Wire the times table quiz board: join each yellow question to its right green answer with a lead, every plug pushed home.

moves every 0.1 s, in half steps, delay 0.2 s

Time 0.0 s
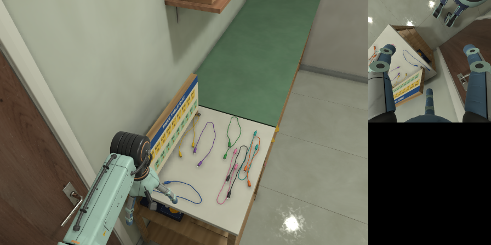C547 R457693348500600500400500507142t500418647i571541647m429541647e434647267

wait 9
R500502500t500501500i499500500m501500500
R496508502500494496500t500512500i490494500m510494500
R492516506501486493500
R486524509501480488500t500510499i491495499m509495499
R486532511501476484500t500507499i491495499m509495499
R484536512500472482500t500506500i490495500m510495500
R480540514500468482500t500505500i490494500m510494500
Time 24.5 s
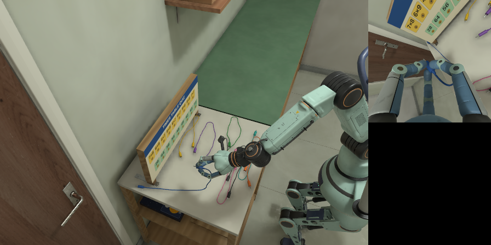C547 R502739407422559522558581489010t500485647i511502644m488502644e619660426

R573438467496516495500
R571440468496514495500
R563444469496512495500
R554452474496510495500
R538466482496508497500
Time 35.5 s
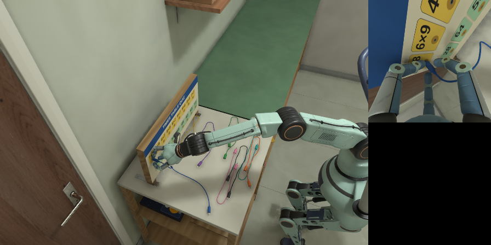C547 R452753427426565520553574458024t500481646i520507644m481508644e583701426

R515500490t500498502
Rt500506501i499501501m501501501
Rt500508500i498502502m502501501
Rt500506500m502501502
Ri491498501m509497501
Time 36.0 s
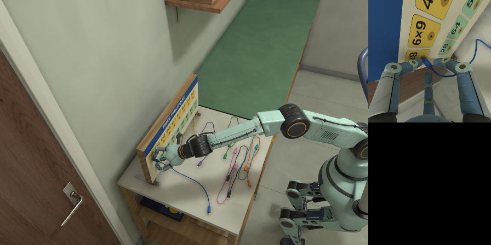C547 R454753425426564520553574458028t500476647i519507644m481508645e585697426

Ri489496498m511495498
Rt500501500i488494497m513494496
Ri488493495m513493494
Ri487493494m513493493
R500498500i486494493m515494492
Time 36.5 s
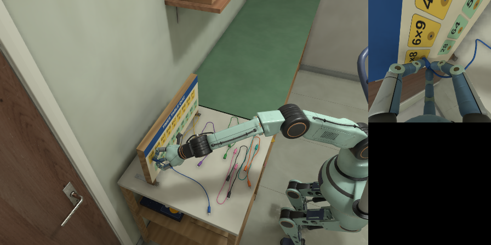C547 R454753425426565520553574458011t500481647i510505645m491504645e585697426

hold
Ri487496493
Rt500501499
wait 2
R491498504
R484496508
R480496510
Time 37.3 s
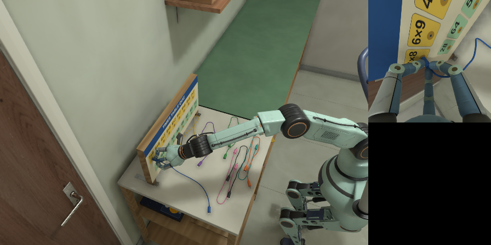C547 R455753425426565520553574458008t500481646i509502645m492502644e585697426

R477498513
R474498515i485492491m512493492
R472498516i485491492m512492492
Ri488491494
hold
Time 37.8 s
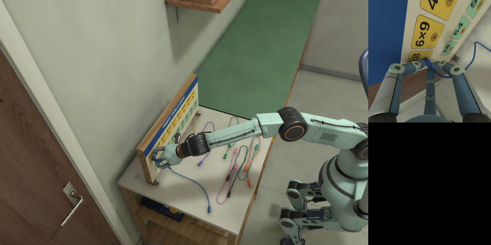C547 R452752426427565520554573458012t500481646i511509646m494507644e583702426

R477504513m510490494
hold
hold
R492506506t500497501i503498500m492499501
R504506500i508500500m483504502
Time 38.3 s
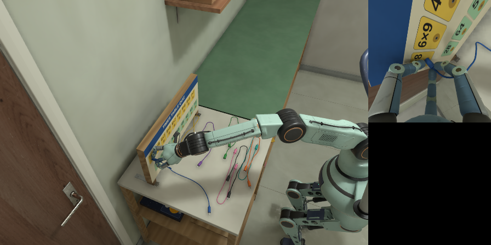C547 R452752426427566520554573457015t500481646i512512646m495510644e582703426

R504506500t500497500i510500500m481505502
R504502498i510500501m484502503
R504500498i503500501m497499501
R507498497i499500500m503498500
R519488493
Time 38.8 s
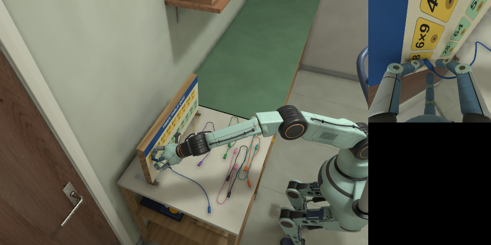C547 R453752426426565521553574458032t500478646i520511646m478513647e584699426

R533476491
R555468494503496501500
R568470503504492500500
R567492532511484499500
R558522565517474498500
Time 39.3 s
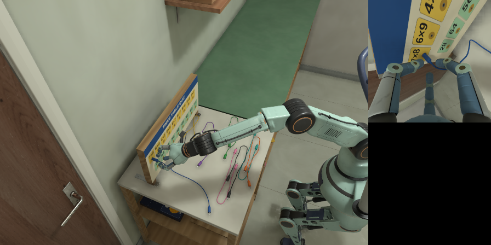C547 R460748424426564520553574459029t500478646i520512646m480511647e590689427

R551538582519468498500
R547538584515468499500
R539530566511476499500
R529522546506484499500
R522518536504486498500
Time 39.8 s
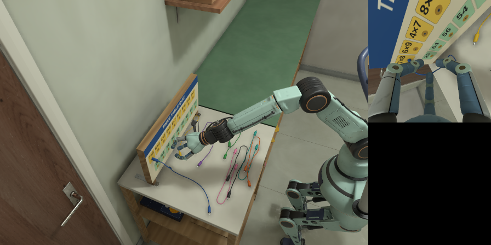C547 R475752440422561511559579483029t500478646i520511646m481511647e601674438

R522518536504486498500
R525520541504486500500
R531528560504480500500
R543538579504472500500
R550542589504468498500
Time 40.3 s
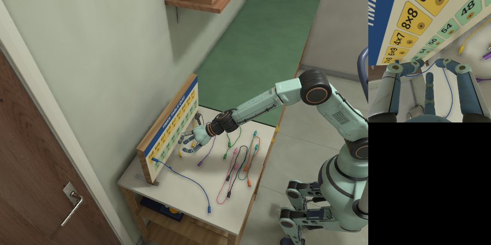C547 R482758452421562502562579495029t500478646i520511646m481511647e604672445

R550540589503468496500
R550540589501468497500
R550540589499468498500
R550540589499468498500
R545542585501468497500
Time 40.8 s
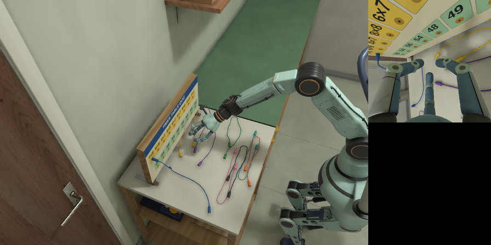C547 R494768474424563482561578516029t500478646i520511646m481511647e605676460

R532548567501472497500
R517552545499480498500
R502544519
R495530503500498500500
R496516495
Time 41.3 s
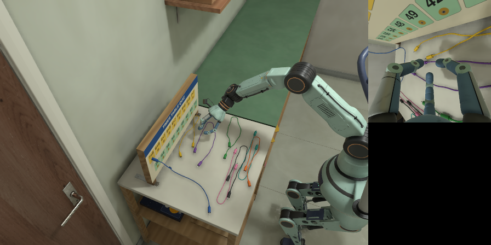C547 R504780493433564463556577531029t500478646i520511646m481511647e603688476

hold
hold
hold
R493504495
R487510486
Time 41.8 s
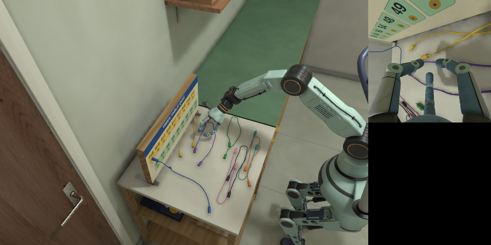C547 R504785493433564463556577531029t500478646i520511646m481511647e601691477

R478518477
R474522475
R478526477
R483530484
R492526493
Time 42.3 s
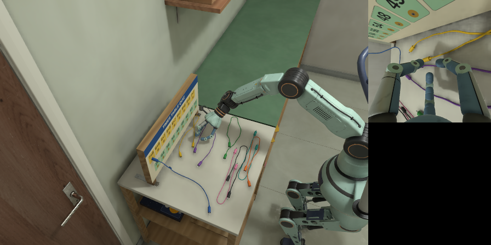C547 R499789488433564462556577531029t500478646i520511646m481511647e598694476

R499518498
R502512499
hold
R505504496
R508504494
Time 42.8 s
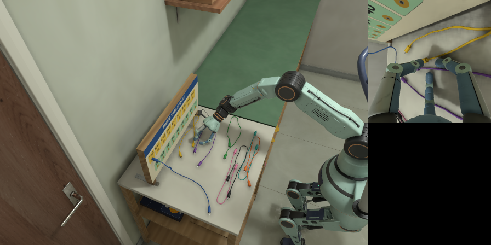C547 R498794487433564463556577531028t500478646i520510646m481510646e596698476

R514502489i499501500
R520502486i498502501m499502501
R523502484
R525502483i499503501m499503501
R524502482
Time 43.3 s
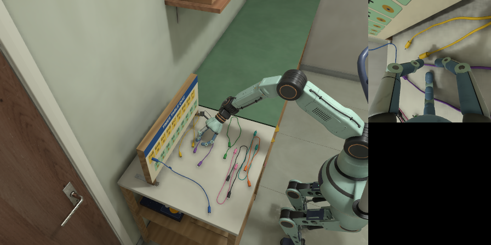C547 R501794484433564463556577531027t500478646i519509646m482509646e597695475

R524502482m498503501
R522502485i499504500
R518502487m498504501
R514502491
R510502493i500504500
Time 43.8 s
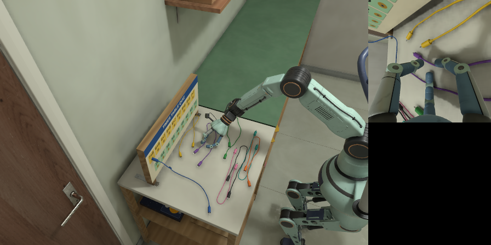C547 R507794480433564463556577531027t500478646i519510647m482510646e599691473

Rm497504501
hold
Ri500504501m497504502
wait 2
R496502495
R491500491500498500500i501504501m496504502
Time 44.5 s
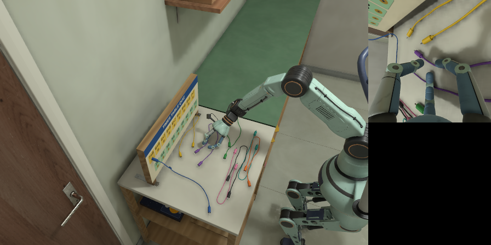C547 R509794479433564463556577532027t500478646i518511646m482511646e600689473

R482500486500494500500
R477502484500488500500i501502500m497502501
R474504484500486500500
R472504484500486500500i502501500
R472502483500484500500i502500501m499502500
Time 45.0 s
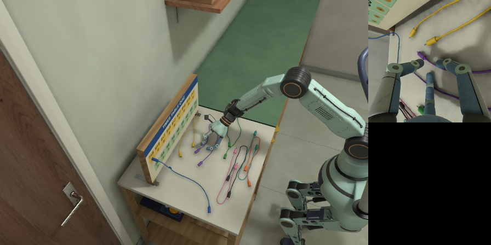C547 R506793477435564460554577534029t500478646i518513647m480512647e598691472

R471502481500484500500
R474502484500486500500
R480502487500488500500m500502500
R486502489498492501500i500500501m500501500
R489504492500494500500
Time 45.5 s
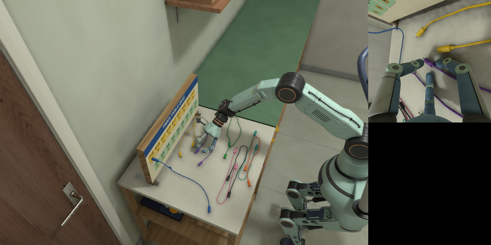C547 R499794472441564451549576542030t500478646i520512647m480512647e594697472

R494508496
R497512499i501501500m500501501
hold
Rm501503501
Rm500505501
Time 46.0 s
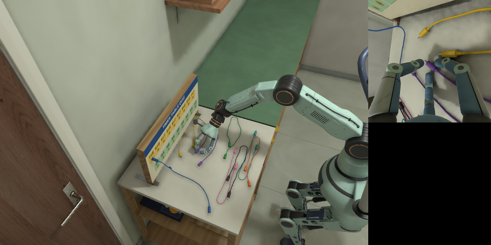C547 R497794471444564448547576544027t500478646i519509647m480509646e592700472

Ri501505501
Rt500507500i491498501m509498501
Ri487495496m513495496
Rm512496496
Ri495500498m505500498
Ri496503500m505502500
hold
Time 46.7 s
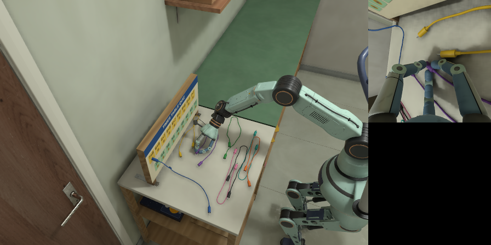C547 R497795470444565448547576544012t500484646i512505645m487504645e592700472

Ri497503500m504501499
hold
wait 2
Ri484493490m517493490
hold
Rm516495491
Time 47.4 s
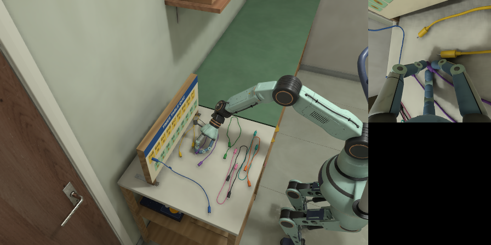C547 R497795470444564448547576544012t500485646i512505646m487505646e592700472

Ri485497492m515499493
Ri485498493
Rt500500501
hold
hold
hold
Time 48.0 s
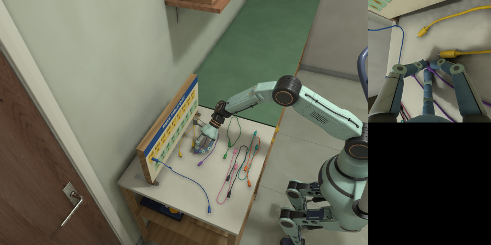C547 R497795470444565448547576544010t500485647i512502644m488501644e592700472

R501480502
R503460505498504501500
R509454522497516499500
R515462540495526498500
R520470550493532499500
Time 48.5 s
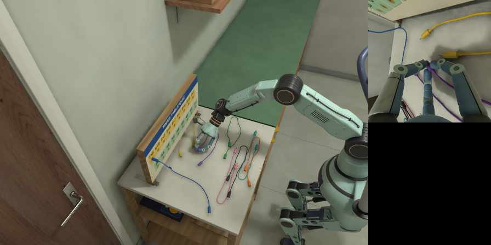C547 R497791471443564449547577543010t500485647i512503644m488501644e594698471

R523480556493536499500
R523482558495538498500
R523484558495538498500
R523484556493538499500
R523484558492538497500
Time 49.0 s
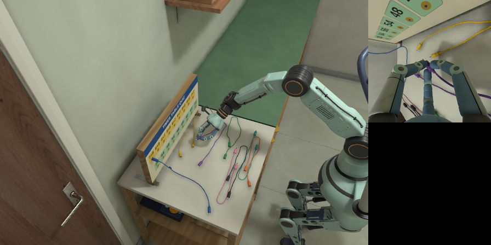C547 R502783485430562464558578522010t500485647i512503644m488501644e601687473

R523482556494538496500
R523482556495538498500
R523482558495538498500
R521482557495538498500
R521484557493538499500
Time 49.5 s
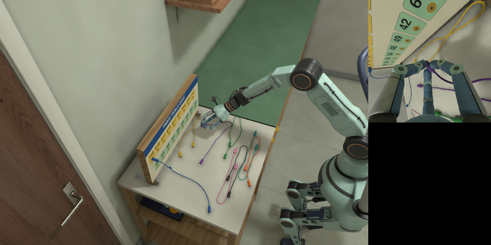C547 R508778501423562487563578495010t500485647i512503644m488501645e608680472

R521482557493538499500
R521482557495538498500
R515486555495536498500
R492498553495528498500
R468510549497518499500
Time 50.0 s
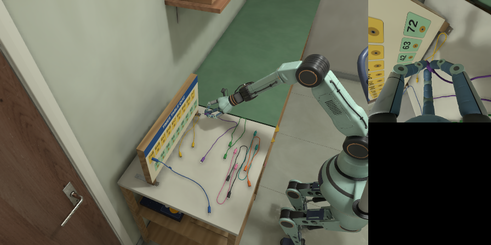C547 R514774517423563511557576468010t500485647i512503644m488501645e612675472

R461514534500510500500
R468510517500504500500
R483504506
hold
hold
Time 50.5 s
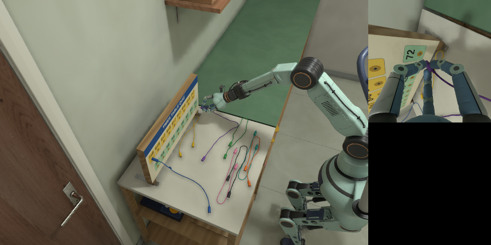C547 R508775528426564521552574457010t500485647i512503644m488501645e608681474

hold
hold
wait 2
R496504502499506498500
R491506504498510496500
R487504506
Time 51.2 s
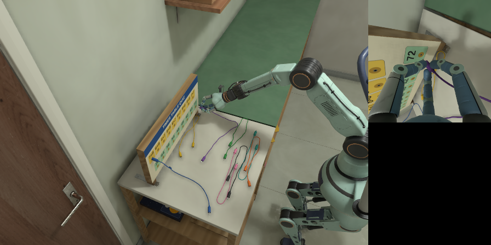C547 R507775528426564521552574458010t500485647i512503644m488501645e608681474

R489500505499502498500
hold
R498500501
hold
hold
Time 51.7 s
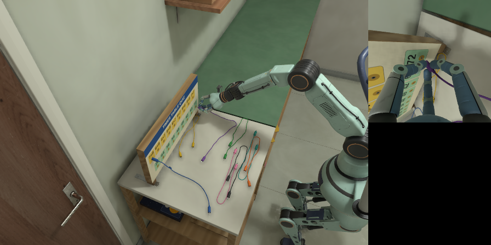C547 R505776530428566523552573454010t500485647i512503644m488501645e606683474

hold
R498500501
R496500502
R496500502
R496500502
R495500503
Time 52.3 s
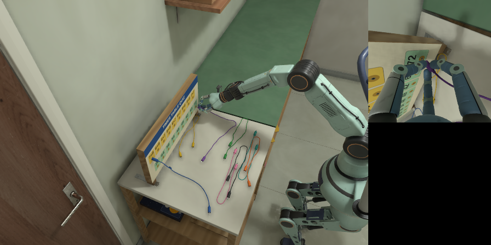C547 R504776530428566523552573454010t500485647i512503644m488501645e606683474

hold
R496500502
R496500502
R496500502
R496500502
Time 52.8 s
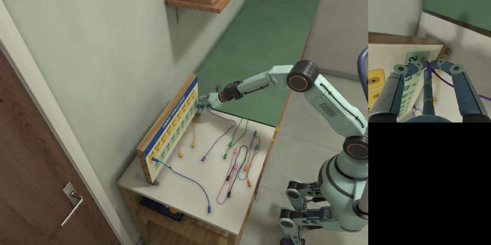C547 R503776530428566523552573454010t500485647i512503644m488501645e605684475

hold
hold
R493498503
R489498505
hold
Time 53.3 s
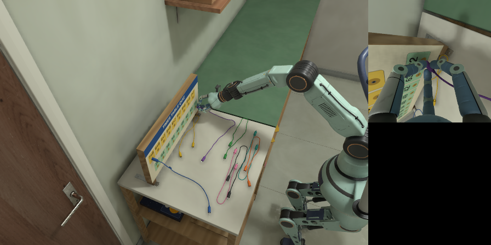C547 R503776531428566523552573454010t500485647i512503644m488501645e605685475

R496500502
hold
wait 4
Rt500496499i507504499m493504499
hold
Ri508504499m493504499
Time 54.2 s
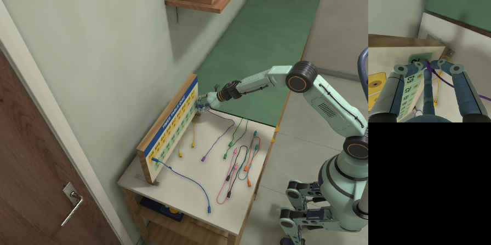C547 R502776531428566523552572454010t500485647i512503644m489502645e604685475

Rt500499500i507505500m493505500
Ri502503502m498504502
Ri498502503m501503503
Rm503501502
Ri497500501m503500501
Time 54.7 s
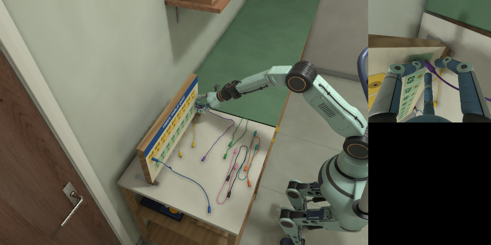C547 R501776531428566523552573454026t500481646i521509644m480508644e604686475

hold
hold
hold
R508500494
R514500489
R511500490
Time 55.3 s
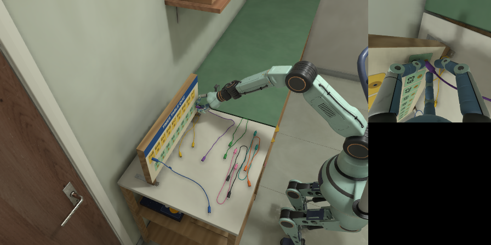C547 R501776531428566523552573454023t500481646i517510646m483509646e604686475

R505500496
hold
hold
Ri492496501m508496501
Ri488493496m512494496
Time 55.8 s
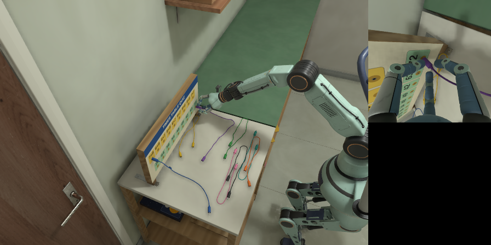C547 R504776530428566523552573454023t500481646i517510646m483509646e605684474

Ri487493495m513493495
Ri486492492m512493493
Ri486492491m514492492
Ri485493491m515493491
hold
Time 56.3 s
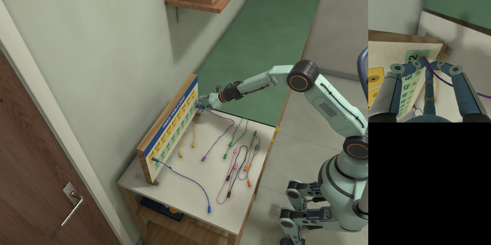C547 R504776530428566523552572454009t500481646i509504645m492504644e605684474

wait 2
R492496506t500501500
R485496510
R478496510
R475496512t500499500
R473496513
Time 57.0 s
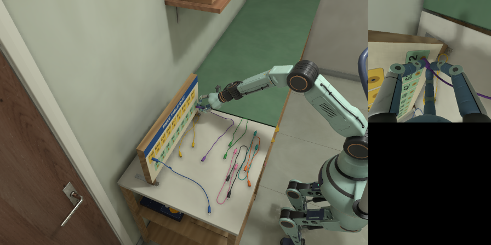C547 R503776530428566523552572454009t500482646i508505645m493505644e605685475

R471496514i487492492
R473498513i487490492m511489492
hold
Rm511487493
hold
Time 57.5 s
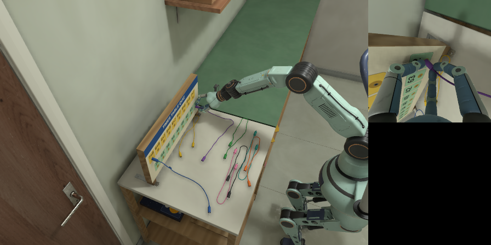C547 R501776531429567523552572454016t500481646i510512645m494512644e604686475

R478500510t500496500i504498500m494497501
R491500504i510501502m484500503
R505502497t500495501i511501502m482499503
R507504497t500495502i511500502m483498503
R505500497i505498501m497500501
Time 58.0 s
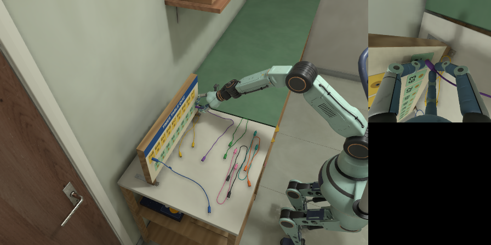C547 R501775531429566523552572454023t500480645i514514645m486512646e604686475

R504498498i500498500m503500500
R505498497t500501500i498498500m505500499
R519488493
R531476487
R547466477503496501500
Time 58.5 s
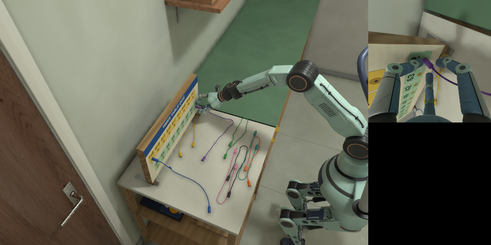C547 R503775530428566523552573454030t500477647i520511647m480511647e605684475

R554466469503490501500
R533482466504480500500
R501502466506470499500
R483516466506464499500
R482516467507464501500
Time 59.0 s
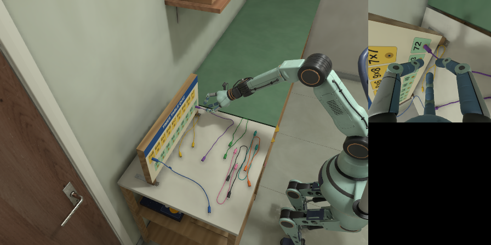C547 R513768523425564518555574463029t500478647i520511647m481511646e613674471

R483514466510464502500
R483512466509464500500
R482514467507464501500
R481514469507464501500
R481514469507464501500
